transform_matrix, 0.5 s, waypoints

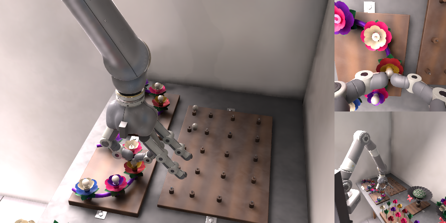R 436 -214 881, 0 0 -100, 70 -72 0, 3, tips 0 -15 158, 30 122 160, 0 10 160, -30 120 161. Base. Camera 125 -850 1565, 43 67 -61, 84 -54 0
matrix: 0.715 0.699 -0.003 0.436 0.699 -0.715 0.001 -0.214 -0.002 -0.003 -1.000 0.881; gripper: 0.003; thumb: 0.000 -0.015 0.158; index: 0.030 0.122 0.160; middle: 0.000 0.010 0.160; ring: -0.030 0.120 0.161
base: 0.000 0.000 0.000

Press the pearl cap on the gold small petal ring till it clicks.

matrix: 0.715 0.699 -0.004 0.436 0.699 -0.715 0.001 -0.215 -0.002 -0.003 -1.000 0.866; gripper: 0.000; thumb: 0.000 -0.012 0.157; index: 0.030 0.120 0.161; middle: 0.000 0.005 0.158
